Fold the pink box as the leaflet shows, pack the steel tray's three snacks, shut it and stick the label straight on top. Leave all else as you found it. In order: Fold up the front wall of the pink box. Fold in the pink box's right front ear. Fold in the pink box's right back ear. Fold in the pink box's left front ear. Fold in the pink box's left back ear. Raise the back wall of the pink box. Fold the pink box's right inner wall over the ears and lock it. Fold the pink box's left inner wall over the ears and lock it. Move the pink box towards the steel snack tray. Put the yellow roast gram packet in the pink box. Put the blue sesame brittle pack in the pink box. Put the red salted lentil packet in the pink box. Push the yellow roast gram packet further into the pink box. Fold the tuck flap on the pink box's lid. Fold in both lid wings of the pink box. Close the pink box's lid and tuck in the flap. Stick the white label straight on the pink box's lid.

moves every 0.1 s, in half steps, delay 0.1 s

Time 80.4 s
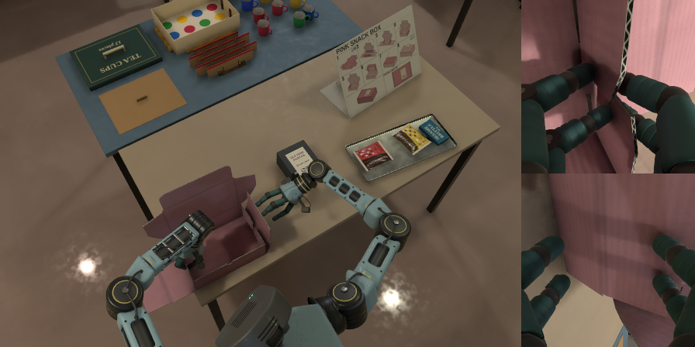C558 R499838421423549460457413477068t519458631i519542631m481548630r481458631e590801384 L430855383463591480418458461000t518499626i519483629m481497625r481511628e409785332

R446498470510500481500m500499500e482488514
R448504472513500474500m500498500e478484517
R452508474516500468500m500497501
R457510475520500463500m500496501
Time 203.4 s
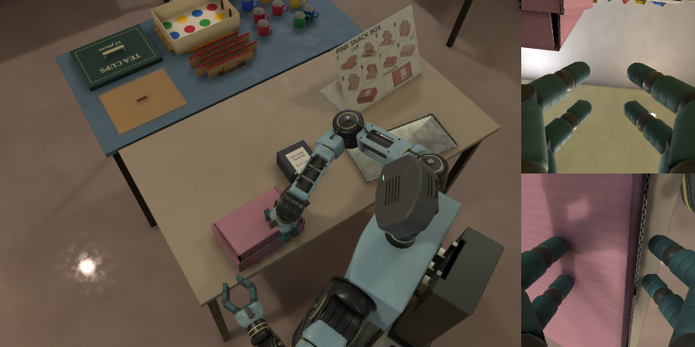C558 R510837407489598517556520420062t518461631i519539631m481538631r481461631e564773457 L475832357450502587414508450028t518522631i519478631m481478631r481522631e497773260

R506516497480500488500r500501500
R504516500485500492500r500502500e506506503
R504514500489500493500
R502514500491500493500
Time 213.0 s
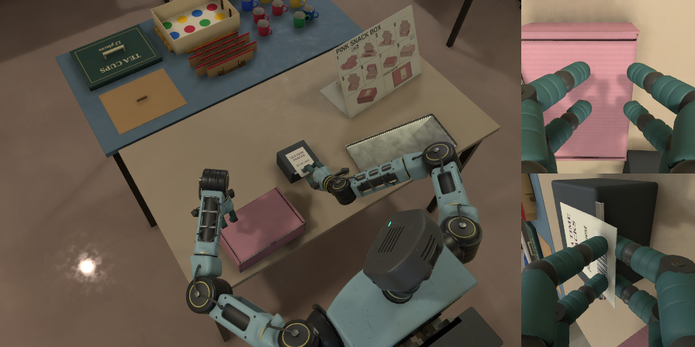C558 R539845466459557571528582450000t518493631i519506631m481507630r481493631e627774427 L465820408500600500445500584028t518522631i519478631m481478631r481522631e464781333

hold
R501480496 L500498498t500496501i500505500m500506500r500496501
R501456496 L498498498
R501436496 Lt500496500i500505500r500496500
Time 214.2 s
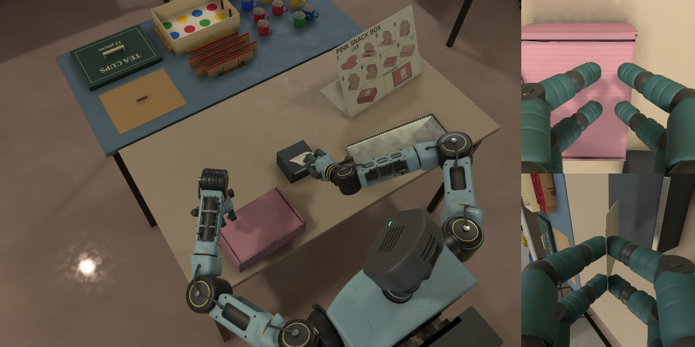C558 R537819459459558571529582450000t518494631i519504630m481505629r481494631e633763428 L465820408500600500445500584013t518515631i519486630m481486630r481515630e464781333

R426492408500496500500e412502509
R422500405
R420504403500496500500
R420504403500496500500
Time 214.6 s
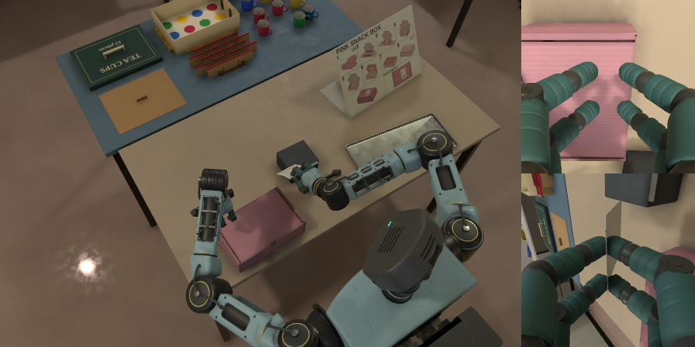C558 R525818444458558570530582451000t518494631i519504630m481505629r481494631e620763429 L465820408500600500445500584015t518516631i519484631m481485631r481516631e464781333

R420502405500496500500
R422502405500496500500
R422502405500494502500
R422504403
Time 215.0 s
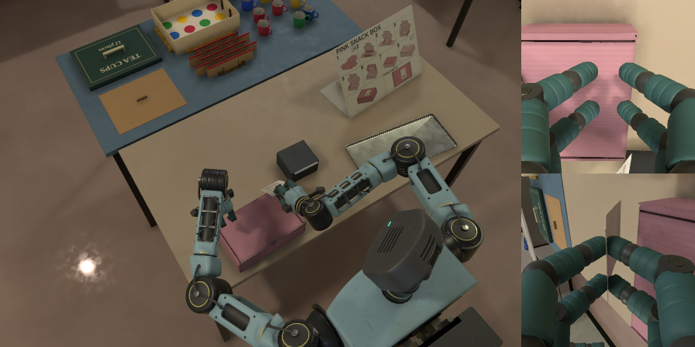C558 R511819428457558569531582451000t518494631i519504630m481505629r481494631e601767427 L465820408500600500445500584015t518516631i519484631m481485631r481516631e464781333

R426504408
R448502434500496500500
hold
hold
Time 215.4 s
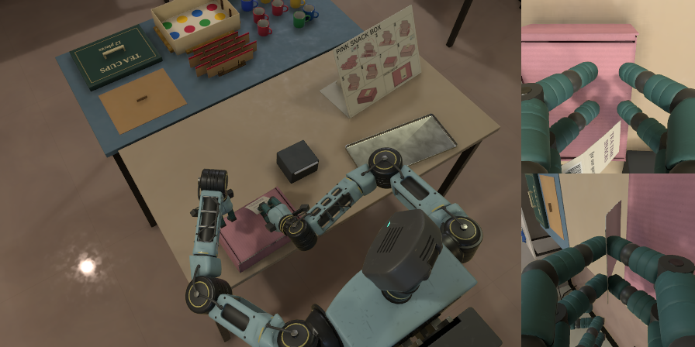C558 R499819414455557568532582452000t518494631i519504630m481505629r481494631e586770420 L464820408500600500445500584015t518516631i519484631m481485631r481516631e464781333

hold
R504498500
hold
hold
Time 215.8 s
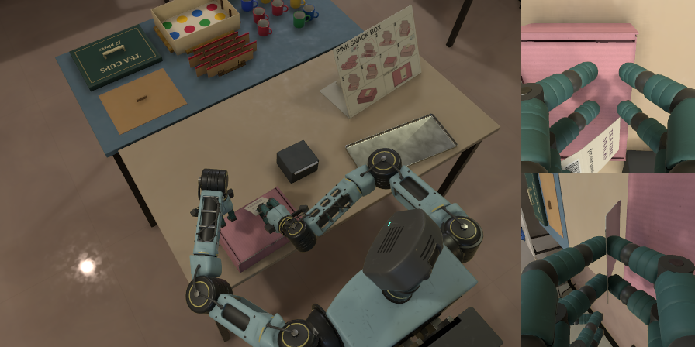C558 R499819414455558568532582452000t518494631i519504630m481505629r481494631e585770419 L465820408500600500445500584015t518516631i519484631m481485631r481516631e464781333

hold
L504498498
Ri500486493m500487493r500520489
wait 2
R502516500
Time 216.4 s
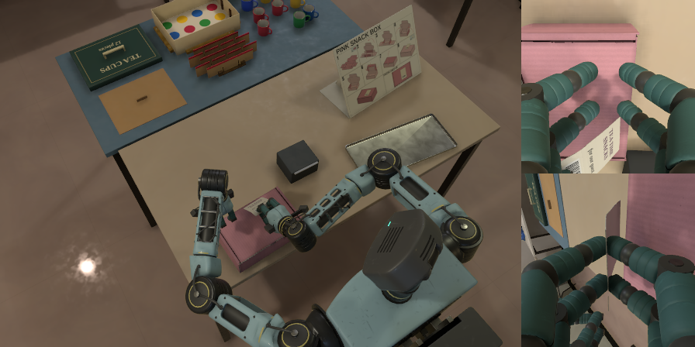C558 R499819414454558568532582452000t518494630i519505630m481505629r481494631e585770419 L465820408500600500445500584015t518516631i519484631m481485631r481516631e464781333

R504532500
R505546495
R507548491
R510544487
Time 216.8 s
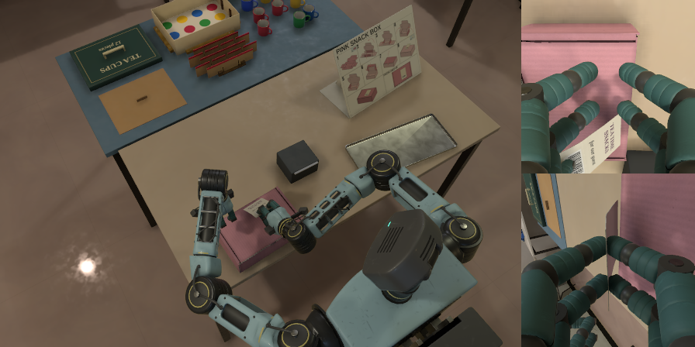C558 R499824414455558568532582452000t518494630i519505630m481506629r481495631e585772419 L465820408500600500445500584015t518516631i519484631m481485631r481516631e464781333

R514542480e493518491 L508498503
R517542478 L530502516
R517542478 L556508533
R516544480 L576514547
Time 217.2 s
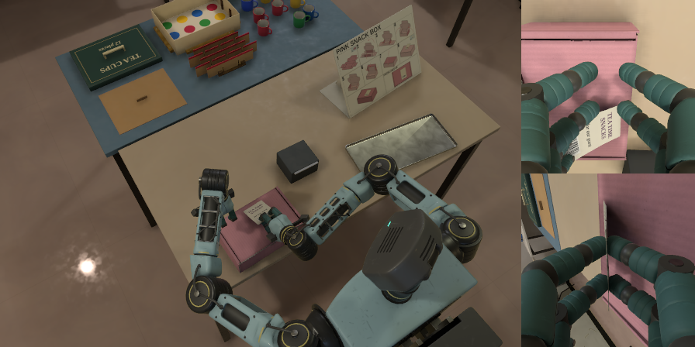C558 R501831411455557568532582452000t518494630i519505630m481506629r481495631e584776417 L466821409500600500445500584015t518516631i519484631m481485631r481516631e465781334

R514542482 L583516554
R510530487 L587516554
L585518550
R504504498 L578526545
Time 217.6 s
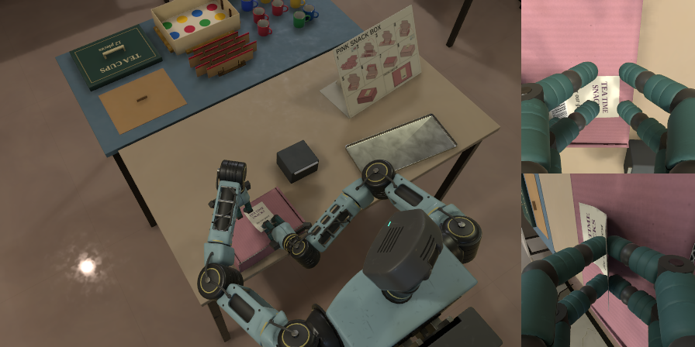C558 R503838408455557568532582452000t518494630i519505630m481506629r481495631e583780416 L479823417500600500445500584015t518516631i519484631m481485631r481516631e472782342

L567536536
L549554522
L533566508
L518554498
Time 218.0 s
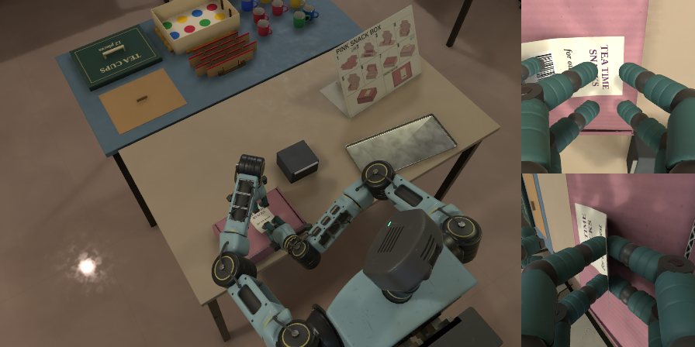C558 R503839408454557568532582452000t518494630i519505630m481506629r481495631e583780416 L490829424500600500445500584015t518516631i519484631m481485631r481516631e480783349

hold
hold
hold
hold
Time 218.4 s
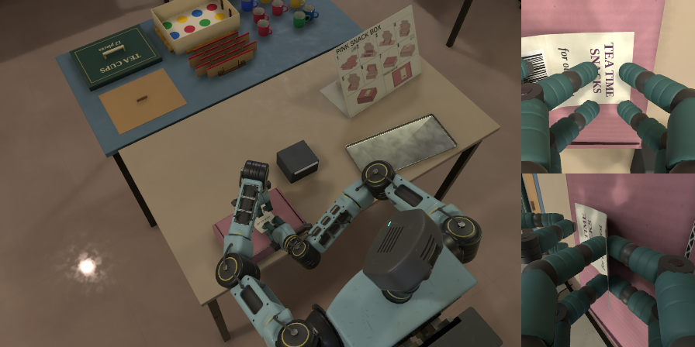C558 R503839408455558568532582452000t518494630i519505630m481506629r481495631e583780416 L492836424500600500445500584016t518516631i519484631m481485631r481516631e482786348

L501518496
L501536494
L501544494
L501534496
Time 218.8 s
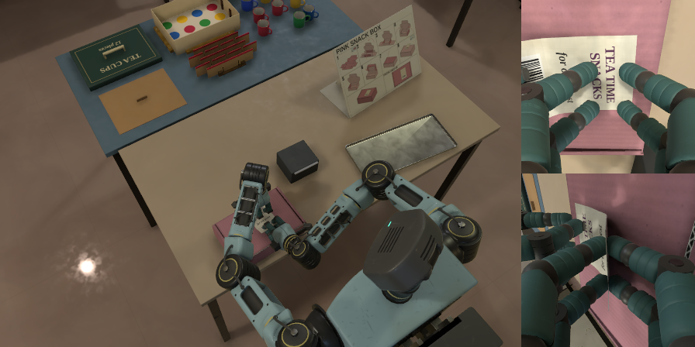C558 R503839408455558568532582452000t518494630i519505630m481506629r481495631e583780416 L492840424500600500445500584016t518516631i519484631m481485631r481516631e482787348

L502518498
hold
Lm500499501
Lm500498501r500501501
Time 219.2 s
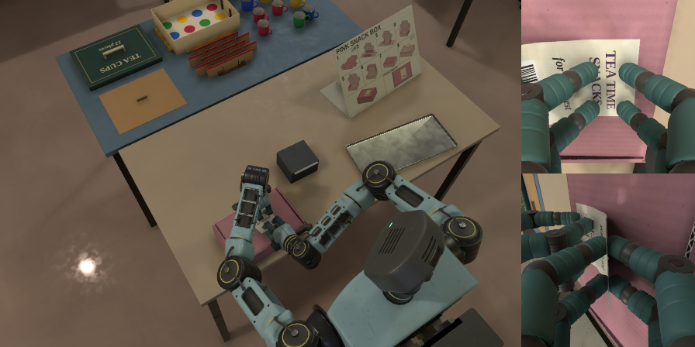C558 R503839408454557568532582452000t518494630i519505630m481506629r481494631e583780416 L492841424499600501445499584015t518516631i519485631m481485630r481515631e482788348

Lt501501501i500499501
hold
R500498498t500507497i500493497m500493497r500510495 Lr500502501
R500496498t500501500i500501500m500500501r500500501 Lm500498501
R500494498t500498500i500502500m500502500r500498500
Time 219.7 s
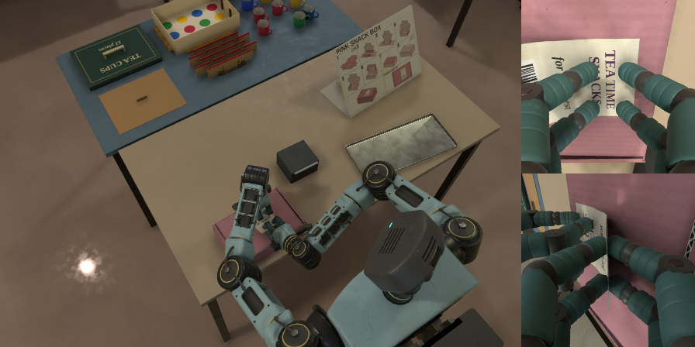C558 R503839408454557568532582452000t518493631i519505630m481506630r481494631e583780416 L492841424499600501445499584015t519515631i519485631m481485631r481515631e482788348

R500494498t500496500i500504500m500504500r500496500 Li500498501m500497501
R500494498t500491500i500509500m500509500r500491499 Lr500503501
R500494498i500510499m500510500r500491499 Lt500502501
R502494498i500510499m500506501r500493500
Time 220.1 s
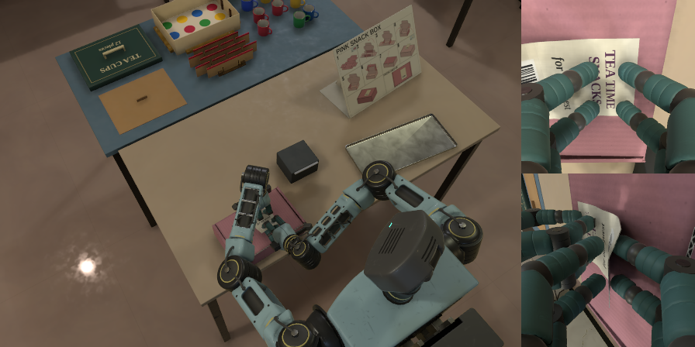C558 R503838408454557568532582452008t518488631i519512631m481512630r481488631e583780416 L492841424499600501445499584014t519515631i519485631m481485631r481515631e482788348

Ri500507499m500503501r500497500
Lm500497502r500504502
Lt500503502m500497502
Li500497501
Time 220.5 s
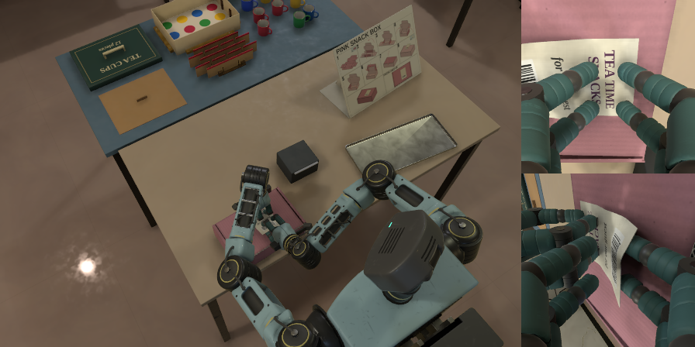C558 R503838408454557568532582452019t518484631i519520631m481516631r481484631e583779416 L493841424500600501445499584014t519515631i519485631m481485631r481515631e482788348

Ri500501500 Lm500496502
R502498498i500499500 Li500497501
R507496489 Lt500504501r500505501
R512494482i500497500
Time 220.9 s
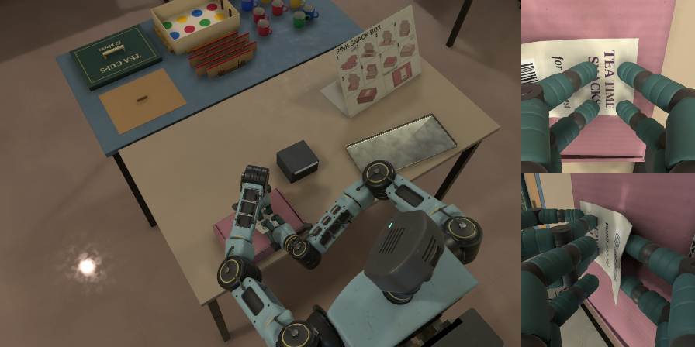C558 R503837407454557568532582452020t518484631i519520631m481517631r481484631e583779416 L493841424499600501445499584015t519515631i519484631m481484631r481515631e482788348

R517494476
R517494476 Lt500504501
R514496482 L500516498t500505502m500495501r500505502
R507498489i500499500
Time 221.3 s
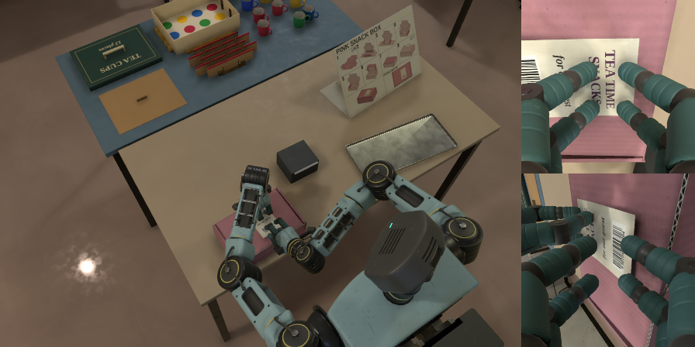C558 R506836403454557568532582452017t518484631i519517631m481517631r481484631e583780416 L493841424500600501445499584015t519515631i519484631m481485631r481515631e482788348

hold
Lm500495501
Lr500506502
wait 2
R500500502 Lt500506502
hold
R498502502
R498502502
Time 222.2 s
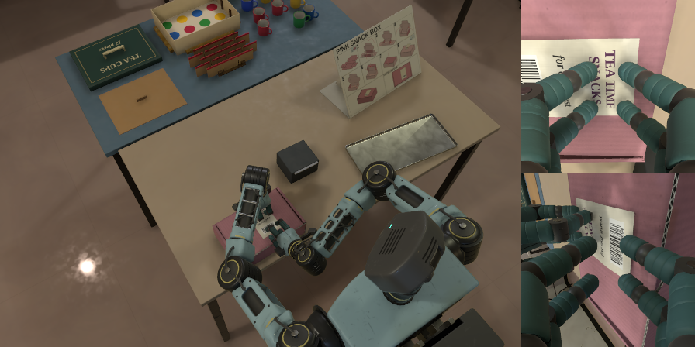C558 R506836403454557568532582452016t518484631i519517631m481517631r481484631e583780416 L493841424499600501445499584015t519515631i519484631m481483631r481515631e482788348

hold
Lr500507502
Lm500497501
Lt500507502
R515498510502494502500 L500510498
R539494525507480505500 L500500498
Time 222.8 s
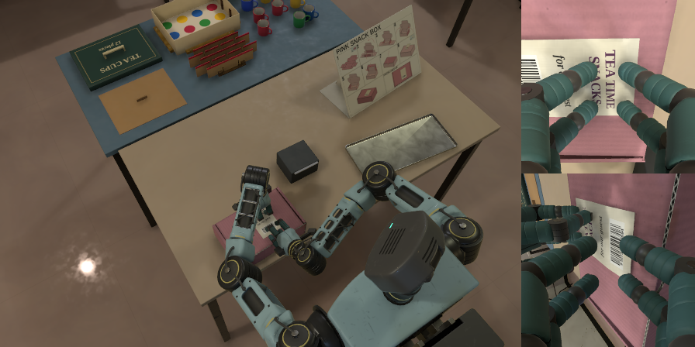C558 R506836403454557568532582452016t518484631i519517631m481517631r481484631e583780416 L493841424499600501445499584015t519516631i519484631m481483631r481516631e482788348

R564492543509466509500 L503492494
R579490551509458509500 L510488485i500499500m500499500
R588486558509456511500e638438558 L522488467t500502500i500501499m500502499
R592484563509456511500e664448542 L532490452t500497499i500502499m500503499r500497499
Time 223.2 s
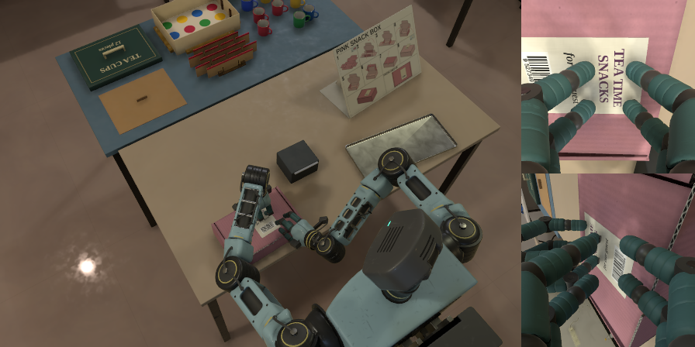C558 R516835410440552561536585463016t518484631i519517631m481516631r481484631e595775423 L493840423500600500445500584024t519522633i519482632m481481632r481522633e482788347

R595482571509456511500e698466520 L530500450t500495498r500495498
R596484579509456511500e725486491 L522512465t500495499
R583486568507464509500e696498470 L512520482r500496499
R556494544505478507500e621502471 L503522496
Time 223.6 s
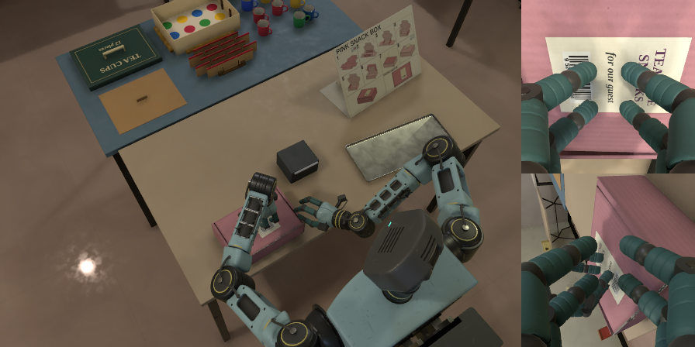C558 R531832422423544545538590477016t518484631i519517631m481516631r481484631e626768428 L498841416499600501445499584017t519517631i519484631m481484631r481518631e478791342

R524498517502490504500 L500514498
R504500503 L498506496
L500498496
L499488494
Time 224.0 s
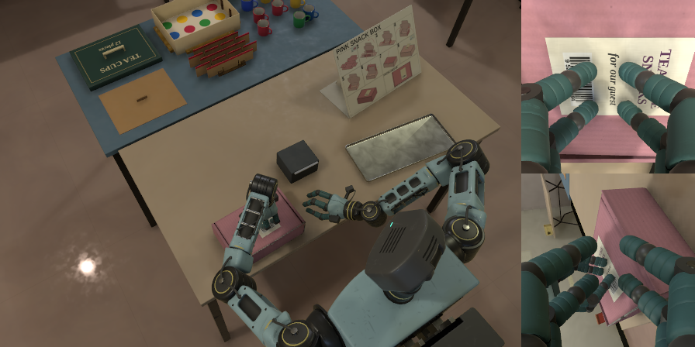C558 R536831425419542540538591481016t518484631i519517631m481516631r481484631e642768425 L498841416499600501445499584016t519516631i519484631m481484631r481516631e478792342

L508484485
L518484470
L525494459
L525504461
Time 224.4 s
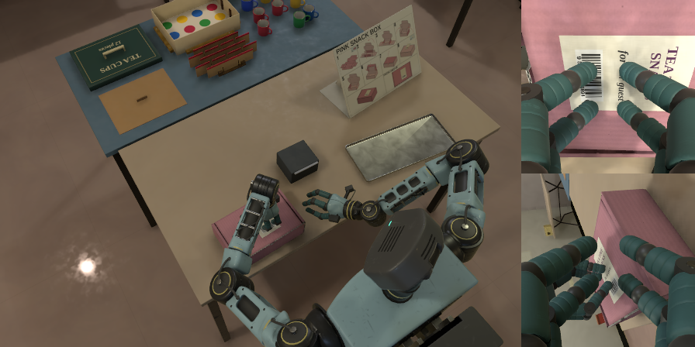C558 R536831426419542540538591481016t518484631i519517631m481516631r481484631e642768424 L500839413500600500445499584016t519516631i519484631m481484631r481516631e477792341

L518512470
L510522483
L503522492
hold
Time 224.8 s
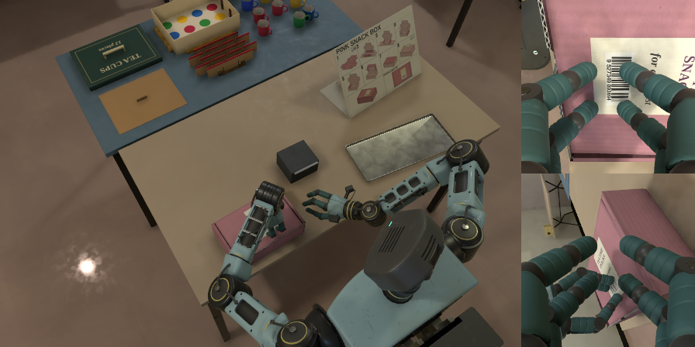C558 R536831426419542540538591481016t518484631i519517631m481516631r481484631e642768424 L503842409499600500445499584016t519516631i519484631m481484631r481516631e476795337

hold
L500512498r500501500
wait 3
Lr500502501
hold
R498498498
Lr500502502
Lt500502501
R500500498 Lr500503502
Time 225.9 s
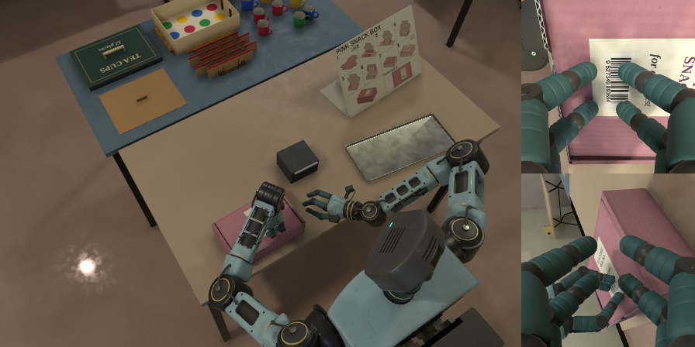C558 R536831425419542540537591481016t518484631i519517631m481516631r481484631e642768425 L503842409499600501445498584015t519515631i519484631m481484631r481515630e476795337

hold
R500500498
hold
L499492494t500516501i500488500m500488500r500518501
L495460493t500528500i500478500m500478500r500531500
L484430486t500531499r500534499
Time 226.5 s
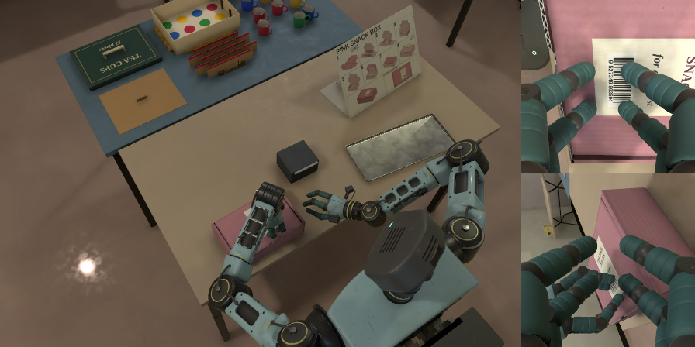C558 R536831425419542540538591481016t518484631i519517631m481516631r481484631e642768425 L503841408499600501445499584027t519523632i519479631m481479631r481522632e476795337

L473412475t500513499r500516499e465460492
L459414461t500500499r500501500e445444479
L445424448t500494500r500494500e431428462
L434430442i500499500r500494500e432428452
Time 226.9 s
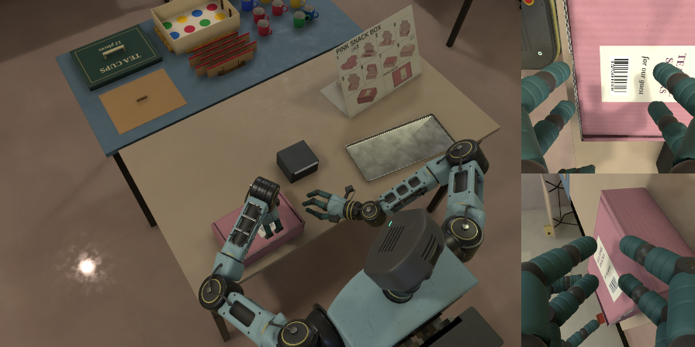C558 R536831425419542540537591481016t518484631i519517631m481516631r481484631e642768425 L498828404499600501445499584063t519541631i519462631m481463631r481543631e471790335

L428434436e436430441
L428436436e446440438
L428436436e454448435
L441448447
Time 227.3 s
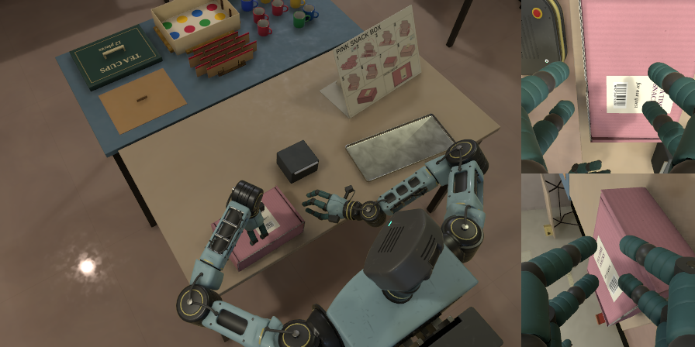C558 R536831425419542540538591481016t518484631i519517631m481516631r481484631e642768425 L486817394499600501445499584060t519538631i519462631m481462631r481539631e459778326

L464468466
L484486484
hold
hold
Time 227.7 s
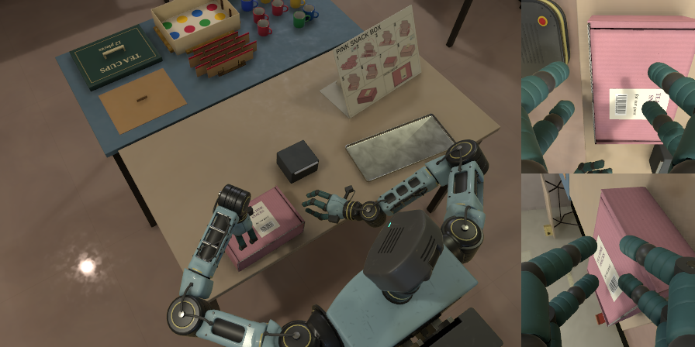C558 R535831425419542540538591481016t518484631i519517631m481516631r481484631e642768425 L480811389500600500445500584060t519538631i519462631m481462631r481538631e455774318

hold
R532474494t500493500i500506500m500506500r500494500e546496480
R564450492t500481500i500518500m500518500r500482500e592484459
R590432491t500479500i500521500m500521500r500479500e627478432
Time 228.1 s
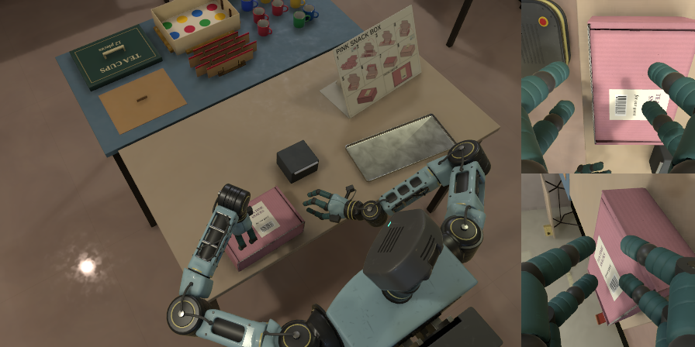C558 R538829425419542540538591481022t518481631i519519631m481519631r481481631e643768424 L479812389500600500445500584060t519538631i519462631m481462631r481538631e455773318

R590430491i500516500e627480418
R564448492
R532472496
hold
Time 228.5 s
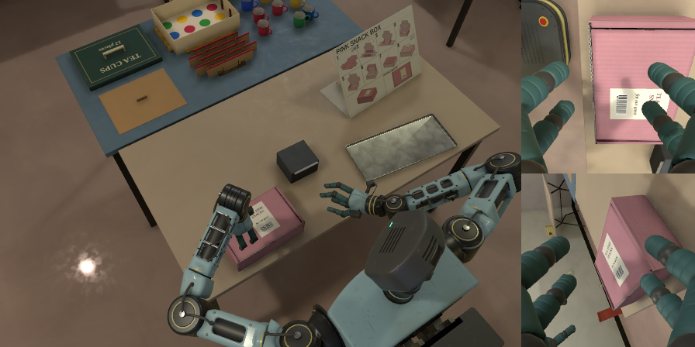C558 R551819424419542540538591481058t518462631i519537631m481537631r481463631e664765412 L480811389500600500445500584060t519538631i519462631m481462631r481538631e455773318

hold
hold
hold
hold
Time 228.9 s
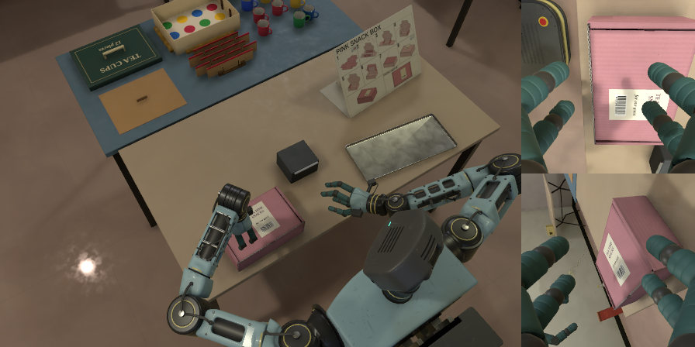C558 R551819424419542540538591481059t518462631i519537631m481538631r481462631e666764410 L479812389500600500445500584060t519538631i519462631m481462631r481538631e455773319

hold
R502498498
hold
hold
R501500496
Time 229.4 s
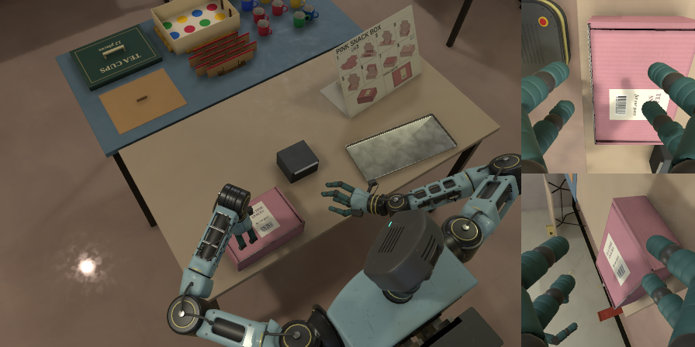C558 R552819424419542540538591481059t518462631i519537631m481538631r481462631e666764410 L479812389500600500445500584060t519538631i519462631m481462631r481538631e455773318

hold
hold
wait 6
R490498515
R481498528
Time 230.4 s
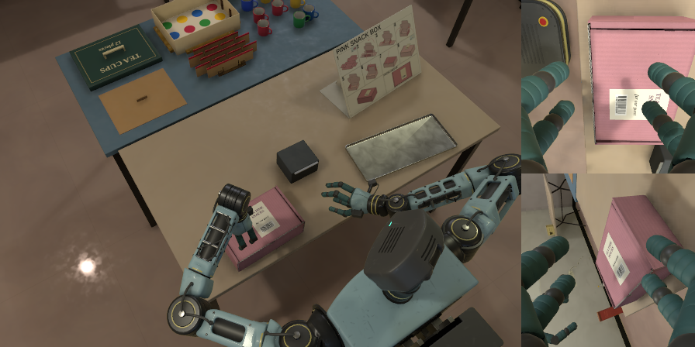C558 R552819424419542540538591481059t518462631i519537631m481538631r481462631e666764410 L480811389500600500445500584060t519538631i519462631m481462631r481538631e455773318

R481498528
hold
R496498502
hold
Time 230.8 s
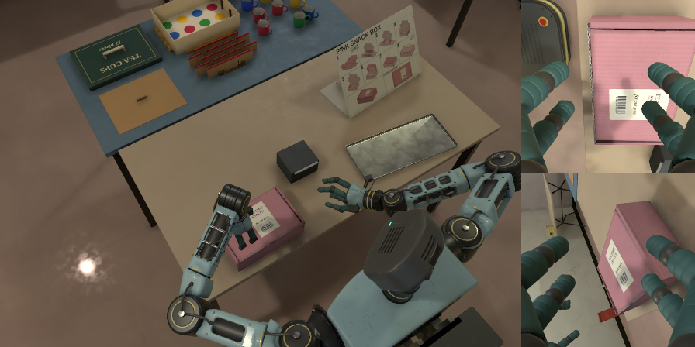C558 R549819428419542540538591481059t518462631i519537631m481538631r481462631e663764412 L479812389500600500445500584060t519538631i519462631m481462631r481538631e455773318

hold
hold
hold
hold
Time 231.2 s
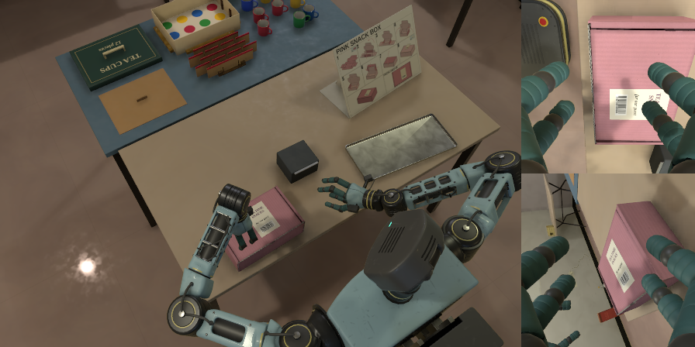C558 R549819428419542540538591481059t518462631i519537631m481538631r481462631e663764412 L480811389500600500445500584060t519538631i519462631m481462631r481538631e455773318

hold
hold
hold
hold
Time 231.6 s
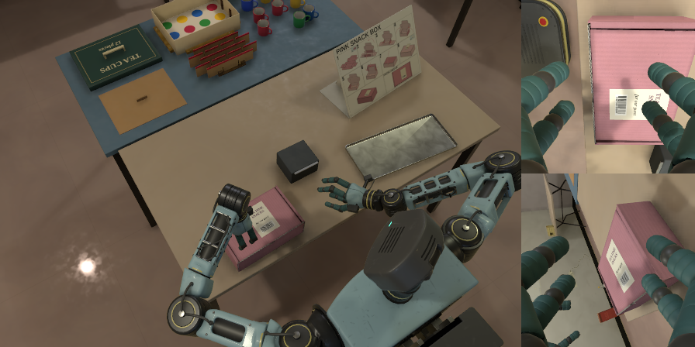C558 R549819428419542540538591481059t518462631i519537631m481538631r481462631e663764412 L480811389500600500445500584060t519538631i519462631m481462631r481538631e455773318

hold
hold
hold
hold
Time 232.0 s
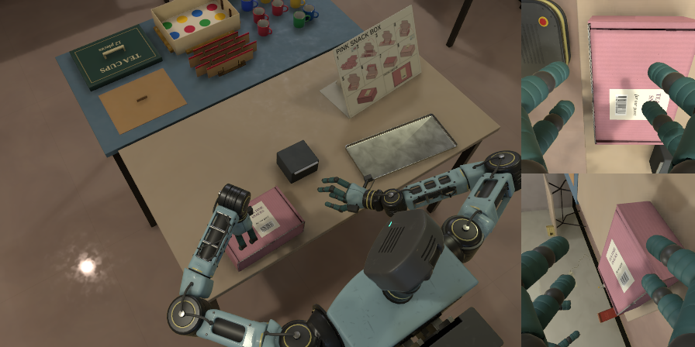C558 R549819428419542540538591481059t518462631i519537631m481538631r481462631e663764412 L480811389500600500445500584060t519538631i519462631m481462631r481538631e455773318

done
